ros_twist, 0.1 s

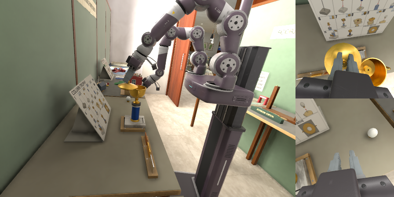R 459 -234 157, 65 -7 -75, -11 -99 0, 24. L 503 122 318, 43 -6 -90, -15 -99 0, 15. Base. Camera 389 858 484, -1 -94 -33, -99 -3 11

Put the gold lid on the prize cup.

right_twist: {linear: {x: 0.000, y: 0.000, z: 0.000}, angular: {x: 0.00, y: 0.00, z: 0.00}}
right_gripper: {position: 0.024}
left_twist: {linear: {x: -0.087, y: -0.216, z: 0.017}, angular: {x: -0.06, y: -0.04, z: -0.50}}
left_gripper: {position: 0.000}
cmd_vel: {linear: {x: 0.000, y: 0.000}, angular: {z: 0.00}}
